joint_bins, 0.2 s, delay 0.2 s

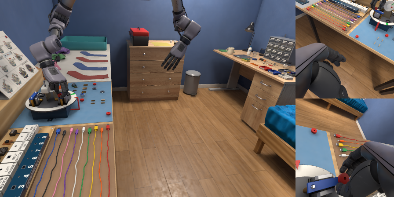R joints -22 34 102 56 -51 -53, 321 -385 140, 1 -9 -100, 68 73 -6, 22, tips 15 31 123, 22 68 125, 5 69 125, -12 43 55, -28 40 51. L joints -35 26 138 51 -86 0, 180 210 268, -53 -26 -81, -77 55 32, 96, tips 15 12 123, 26 -105 124, 5 -106 125, -16 -106 122, -40 -102 103. Torso joints 772. Base. Camera 1215 -127 568, -87 19 -46, 19 98 5

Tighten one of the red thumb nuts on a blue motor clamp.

161 112 101 111 58 56 55 127 129 129 128 126 128 128 124 128 128 126 136 129 126 135 128 128 128 128 128 128 255 128 128 128 128 128 128 128 128 128 128 128 128 128 128 128 128 128 128 128
